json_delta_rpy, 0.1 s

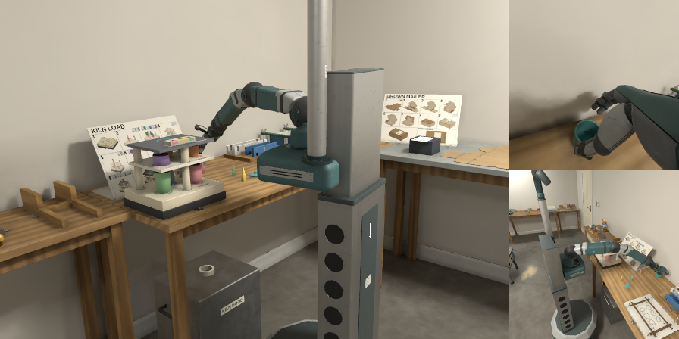R 834 -320 863, 48 19 -86, 57 -81 14, 70, tips 15 5 124, 21 90 125, 4 89 125. Base. Camera -619 1259 1326, 56 -79 -25, -82 -57 -3

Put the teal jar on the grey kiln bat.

{"arm": {"position": {"x": 0.1, "y": 0.1, "z": -8.7}}}
